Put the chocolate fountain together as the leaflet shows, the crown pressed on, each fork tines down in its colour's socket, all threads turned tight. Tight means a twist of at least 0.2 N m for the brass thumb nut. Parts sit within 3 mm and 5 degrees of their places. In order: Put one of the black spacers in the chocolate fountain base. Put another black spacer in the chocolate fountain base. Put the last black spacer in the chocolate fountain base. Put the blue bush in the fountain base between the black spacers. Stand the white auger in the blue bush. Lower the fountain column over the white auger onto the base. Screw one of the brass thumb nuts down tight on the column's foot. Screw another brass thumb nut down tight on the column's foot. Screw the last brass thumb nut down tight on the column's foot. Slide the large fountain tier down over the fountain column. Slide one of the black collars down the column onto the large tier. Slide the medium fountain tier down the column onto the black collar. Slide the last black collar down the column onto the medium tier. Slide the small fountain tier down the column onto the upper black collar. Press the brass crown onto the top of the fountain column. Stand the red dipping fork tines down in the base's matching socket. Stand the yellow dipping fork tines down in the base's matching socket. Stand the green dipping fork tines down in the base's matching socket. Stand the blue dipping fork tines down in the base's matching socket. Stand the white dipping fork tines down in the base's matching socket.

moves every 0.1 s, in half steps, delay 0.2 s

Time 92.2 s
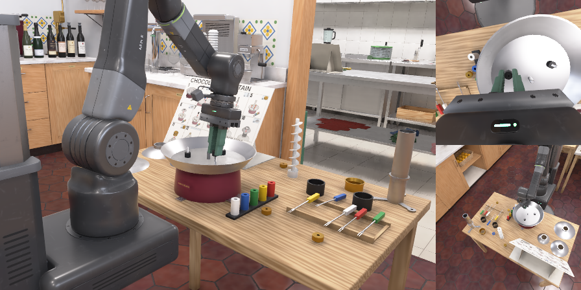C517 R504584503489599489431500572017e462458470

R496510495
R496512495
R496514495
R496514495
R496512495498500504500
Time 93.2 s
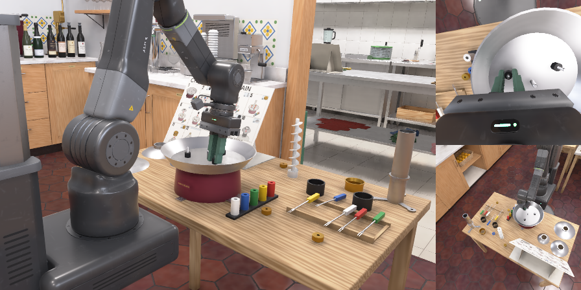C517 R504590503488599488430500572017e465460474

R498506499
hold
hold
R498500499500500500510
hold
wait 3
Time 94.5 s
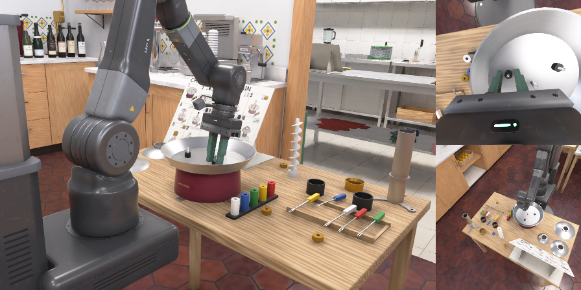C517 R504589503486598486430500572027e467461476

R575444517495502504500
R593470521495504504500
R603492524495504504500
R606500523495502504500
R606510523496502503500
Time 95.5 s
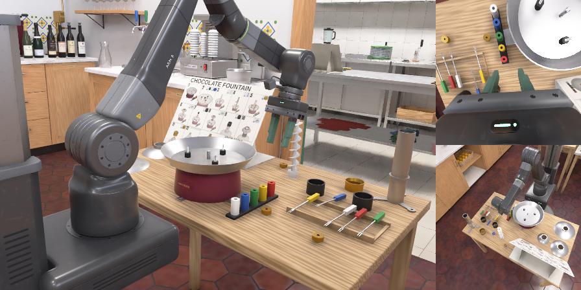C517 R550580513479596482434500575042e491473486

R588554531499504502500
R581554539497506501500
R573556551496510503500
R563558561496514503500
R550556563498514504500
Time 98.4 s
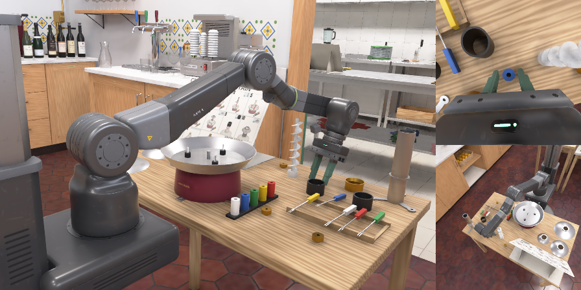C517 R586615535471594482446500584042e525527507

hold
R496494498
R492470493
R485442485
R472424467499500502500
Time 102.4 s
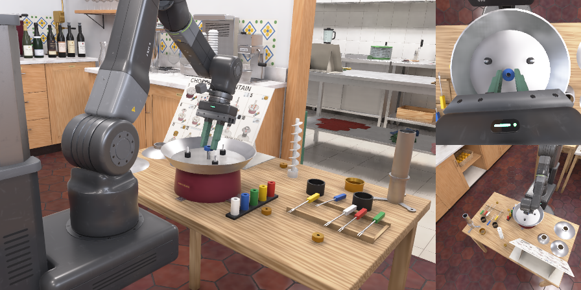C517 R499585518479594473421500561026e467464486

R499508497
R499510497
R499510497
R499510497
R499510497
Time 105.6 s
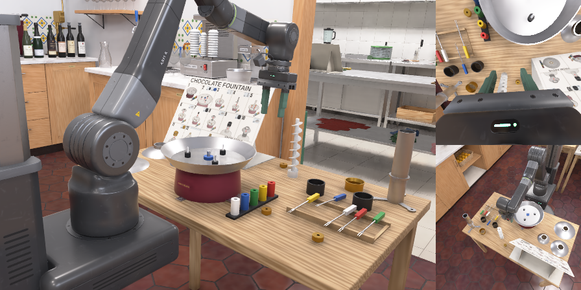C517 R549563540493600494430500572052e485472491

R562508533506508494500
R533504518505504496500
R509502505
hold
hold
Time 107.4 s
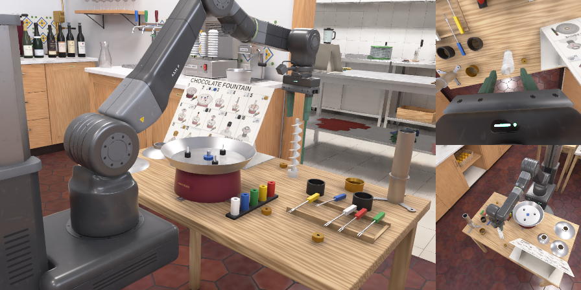C517 R569569550500600500435500576052e496483498

R498536499
R498524499
R498508499
hold
R498498499500500500460
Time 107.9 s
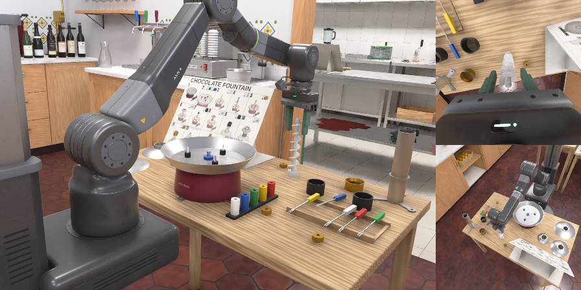C517 R569579550500600500435500576052e498486500

R498498499500500500460
R498498499500500500460
hold
R498498499500500500465
hold
R498494499
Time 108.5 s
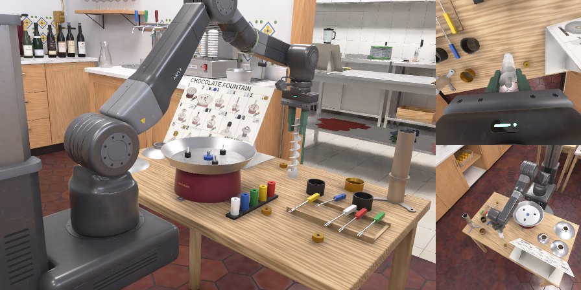C517 R569579550500600500435500576033e498486500

R496468498
R491440495
R472422485501500498500
R452420476501498498500
R436422470501496498500
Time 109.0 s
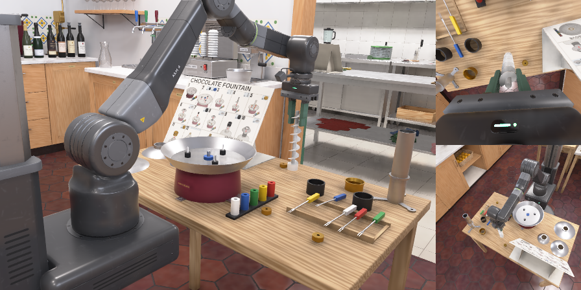C517 R568571549500600500435500576033e496484499

R429432467501494498500
R425440462502494496500
R422444460504492497500
R420446459504492497500
R419450461502490496500
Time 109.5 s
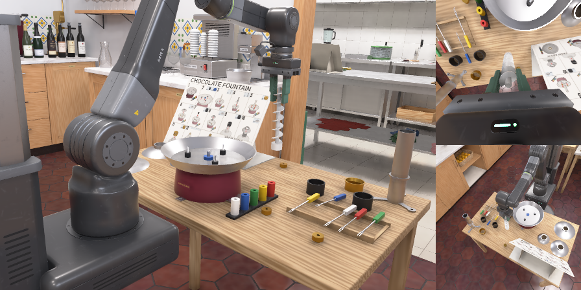C517 R549552541503600502432500573033e480468486

R417452460501490498500
R417454460503490499500
R414462458502490501500
R409472458499490502500
R405486460495492504500
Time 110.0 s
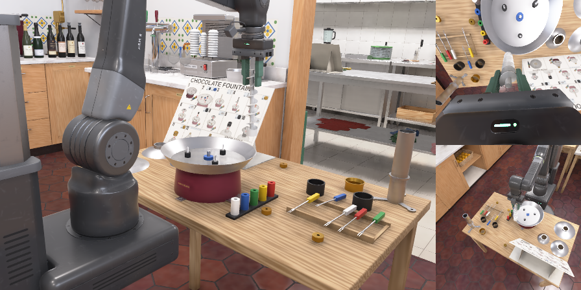C517 R527539530505600505426500567033e461457467

R404498462493494505500
R416518466493494505500
R433534473494494506500
R461546484
R483548493
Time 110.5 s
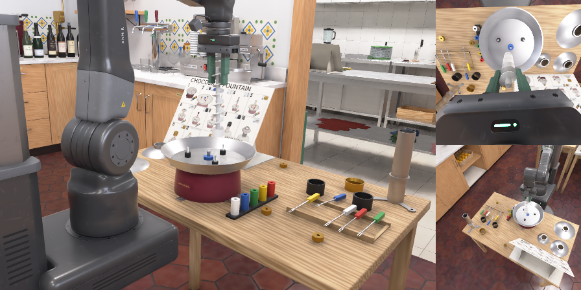C517 R503540520502600501421501561033e448454451

R496530498
R500510500
hold
hold
hold
hold
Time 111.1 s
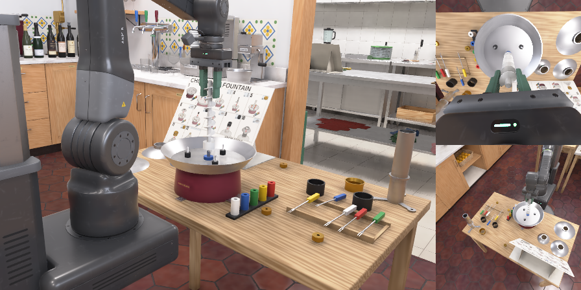C517 R500547518500600500420500561033e447454451

hold
R502498501
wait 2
R499500497
hold
R498502499
R498506499
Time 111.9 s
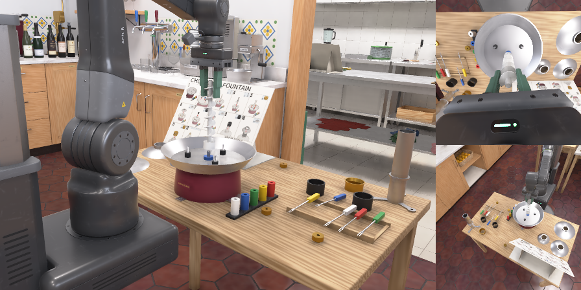C517 R500547518500600500420500561033e447454451

R496508498
R498510499
R500510500
R501510498
R499510497
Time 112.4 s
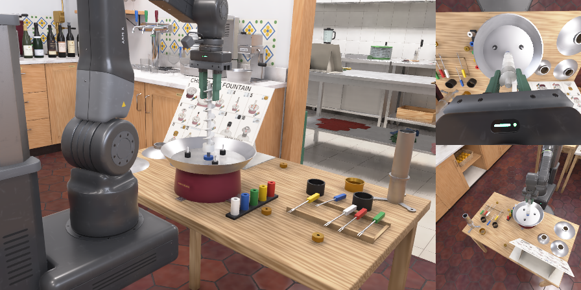C517 R499550518500600500420500561033e447454451

R498510499
R500510500
R500510500
R499508497
hold
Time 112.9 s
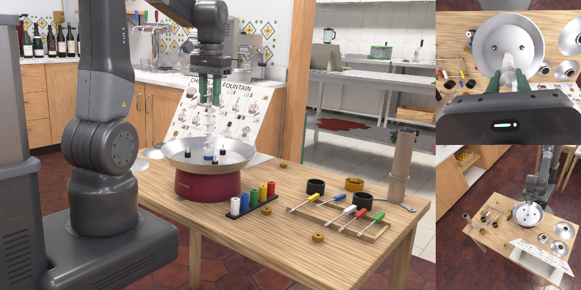C517 R499553518500600500420500561033e448454452

hold
R500500500497500501500
hold
hold
R499500497500500500513
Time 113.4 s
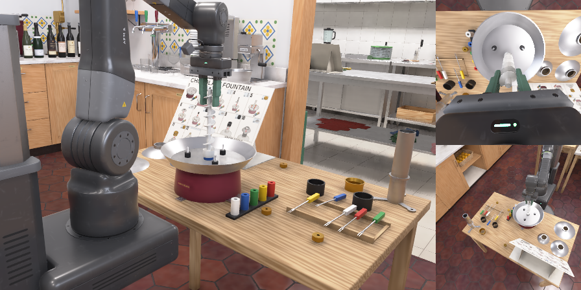C517 R499553518500600500420500561033e448454453

hold
hold
hold
hold
hold
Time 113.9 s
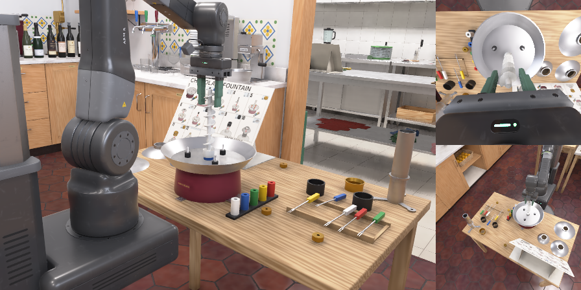C517 R499553518500600500420500561046e448454453

R500482500
R500450500
R515428497500504500516
R545424492500510500500
R575444491500516500500
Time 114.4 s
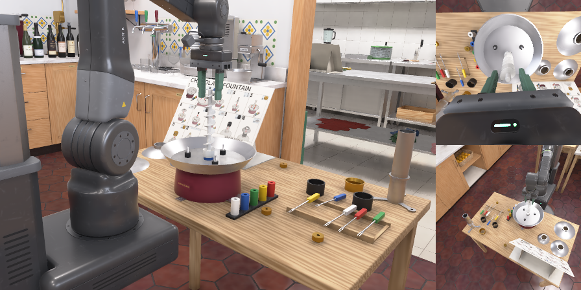C517 R500546518500600500421500561046e448454451

R597472489500520500500
R609492488501522498500
R611500487502522496500
R610504486503522495500
R609510488504520493500
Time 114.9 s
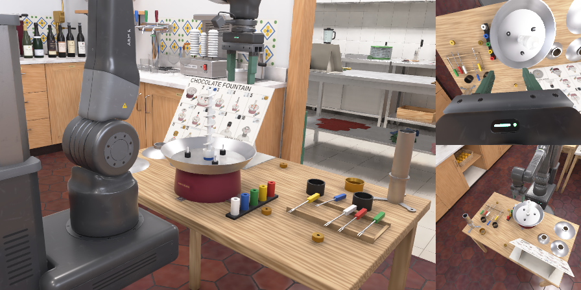C517 R523536515500600501432500573062e453455456

R610518489505516491500
R610524489506514489500
R609526488506514489500
R608526490507514488500
R608528490507512488500
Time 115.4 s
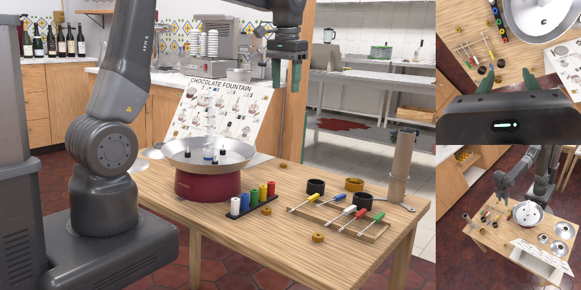C517 R554541512507600504445500584062e469459466

R608528490507512488500
R609528491507512488500
R608526490505512487500
R608526490504510488500
R607524492504510488500
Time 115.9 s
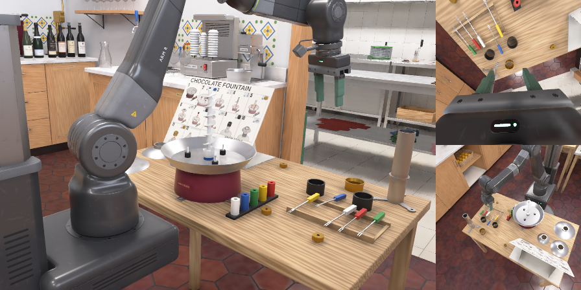C517 R584549509517598509456500590062e488467472

R609524493504510488500
R609522493503510490500
R608524494505508491500
R608524494505508491500
R597520493503508490500
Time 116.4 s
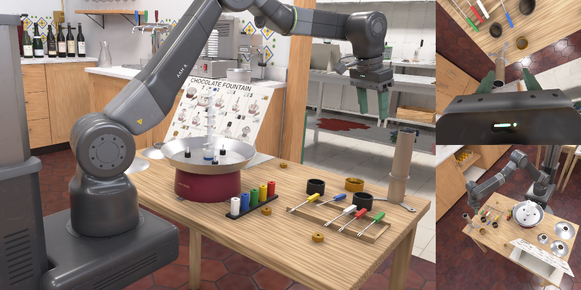C517 R614555507526596510464500593062e508480477

R580516495502508492500
R552508496501504494500
R522504498
hold
hold
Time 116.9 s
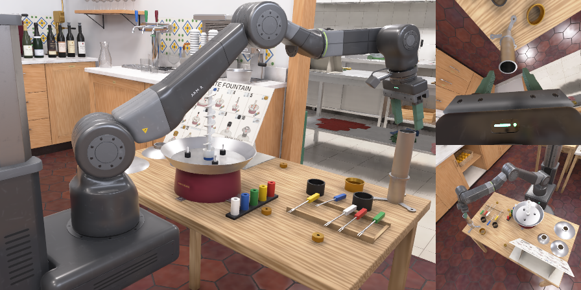C517 R635561505532594510470500595062e526499479

hold
hold
R497496501
R495496502
R495496502
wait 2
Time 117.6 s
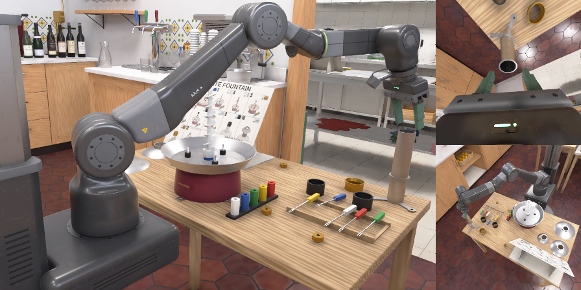C517 R635560506532594510469500595062e526499479

hold
R496516498
R496536498501502498500
R498544499
R498540499
R496534498
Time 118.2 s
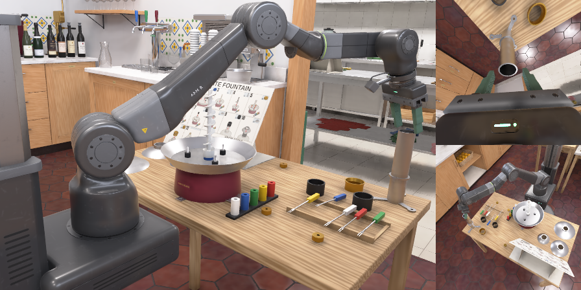C517 R635564506533594510470500595062e526499479

R496526498
R498514499
R497504501
hold
R496496500500500500460
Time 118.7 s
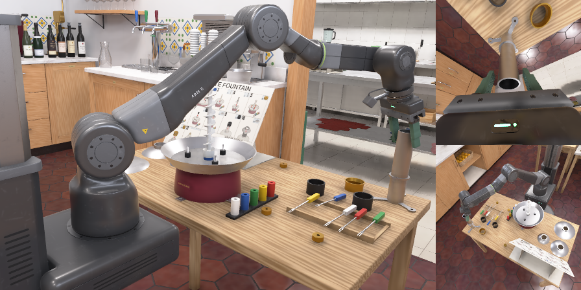C517 R635573505533594510470500595062e527501480

R496498498500500500460
R498498499500500500460
R497496501500500500460
R497496501500500500490
R497496501500500500490
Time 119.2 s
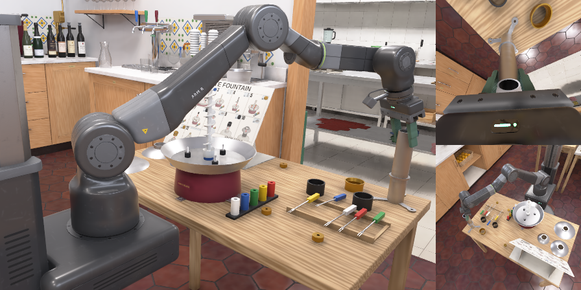C517 R635573505533594510470500595043e527501480

R497492501500500500490
R493464501
R486434501
R460416503500502500500
R434416505500504500500
R416422509499506502500
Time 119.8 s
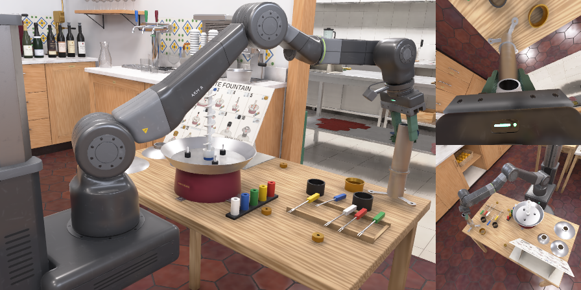C517 R634566506532594510470500595044e525498479

R408432510499506502500
R406440511499504502500
R404438510501504503500
R404438510
R404438510500502500500
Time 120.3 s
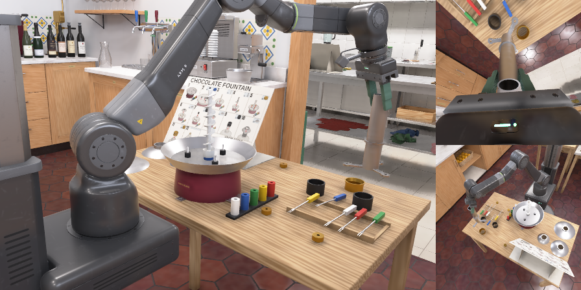C517 R613547508532594508475500597044e506479476

R404438510
R404438510500498500500
R405438508501496498500
R405438508501496498500
R405438508501496498500
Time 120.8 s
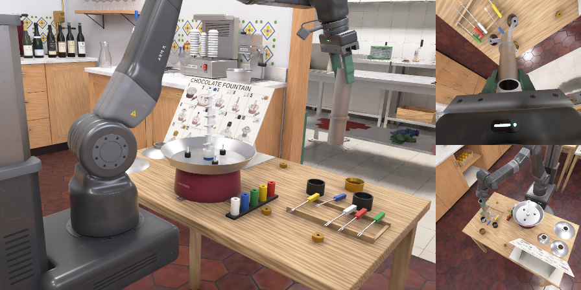C517 R587531511531595508476500597044e484464470

R407440509501494498500
R407440509501494498500
R407438509500496496500
R405438508500496496500
R405440508501496498500
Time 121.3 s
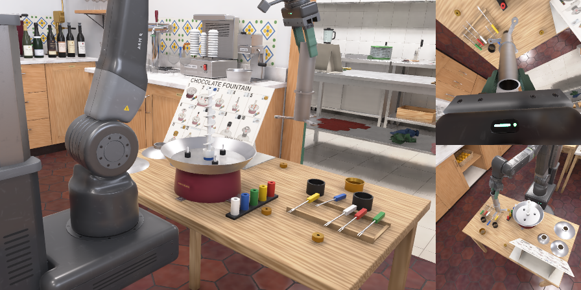C517 R562515513533594510471500596044e463456461

R407440509503496499500
R407438509501494498500
R407438509501494498500
R407440509502496496500
R401450510
